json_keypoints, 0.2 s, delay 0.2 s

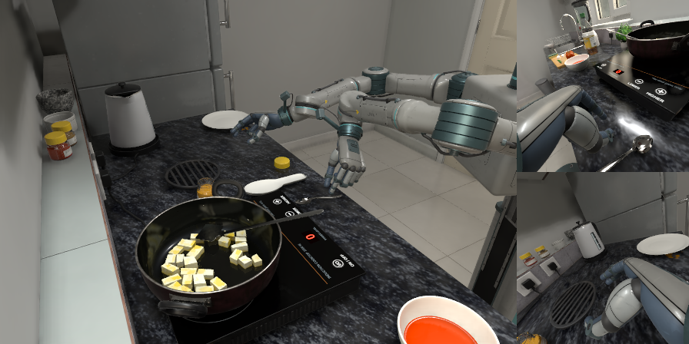R 761 -177 106, 70 50 -50, 58 -81 0, 72, tips 15 4 122, 24 91 122, 6 91 123, -8 31 78, -18 32 71. L 530 79 73, 41 8 -91, 18 -98 -1, 5, tips 15 -30 122, 15 -65 123, 7 -36 87, -9 -31 78, -19 -32 70. Camera 720 883 592, 0 -86 -50, -100 2 -3
{"right": {"points": [676.2, -237.6, 165.8, 734.2, -139.9, 106.0, 787.3, -214.5, 105.7], "thumb": [15.4, 4.3, 121.5], "index": [23.7, 90.9, 122.2], "middle": [6.3, 90.8, 123.0], "ring": [-8.4, 31.2, 78.4], "little": [-18.3, 32.4, 70.5]}, "left": {"points": [481.3, 69.2, 181.7, 532.8, 67.0, 72.6, 528.2, 91.7, 72.9], "thumb": [14.6, -30.3, 122.1], "index": [15.3, -64.8, 122.6], "middle": [6.5, -36.0, 87.1], "ring": [-8.6, -30.9, 78.2], "little": [-18.6, -32.0, 70.3]}}

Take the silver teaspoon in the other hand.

{"right": {"points": [683.4, -250.2, 162.8, 740.9, -149.5, 107.5, 795.9, -222.6, 107.3], "thumb": [15.4, 4.0, 121.5], "index": [23.7, 91.1, 122.2], "middle": [6.3, 91.0, 122.2], "ring": [-8.4, 31.0, 78.0], "little": [-17.9, 32.7, 71.1]}, "left": {"points": [492.9, 27.6, 156.4, 546.6, 29.5, 48.4, 539.8, 53.5, 48.3], "thumb": [14.7, -30.1, 122.1], "index": [14.7, -64.9, 123.0], "middle": [6.5, -36.1, 87.3], "little": [-18.2, -32.2, 70.5]}}
